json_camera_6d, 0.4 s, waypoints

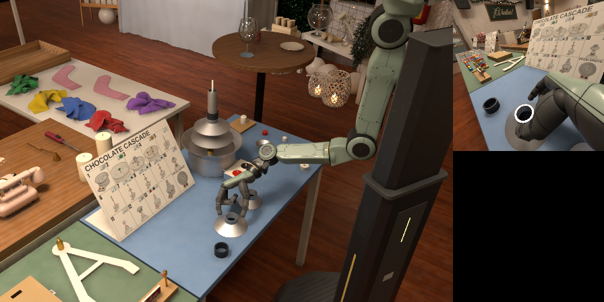R 18 225 1549, -10 98 -17, -99 -8 8, 44, tips 19 13 149, 20 98 150, 7 53 90, -13 48 80. Base. Camera 1113, 3 -83 -56
{"arm": {"position": [0.018, 0.225, 1.549], "rotation": [-0.061, -0.175, -0.983, -0.993, -0.085, 0.077], "gripper": 0.044, "thumb": [0.019, 0.013, 0.149], "index": [0.020, 0.098, 0.150], "middle": [0.007, 0.053, 0.090], "ring": [-0.013, 0.048, 0.080]}, "base": [0.000, 0.000, 0.000]}

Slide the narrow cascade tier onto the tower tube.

{"arm": {"position": [0.017, 0.240, 1.552], "rotation": [-0.063, -0.174, -0.983, -0.993, -0.087, 0.079], "gripper": 0.034, "thumb": [0.019, 0.019, 0.149], "index": [0.020, 0.090, 0.150], "middle": [0.007, 0.053, 0.089], "ring": [-0.013, 0.048, 0.080]}, "base": [0.000, 0.000, 0.000]}
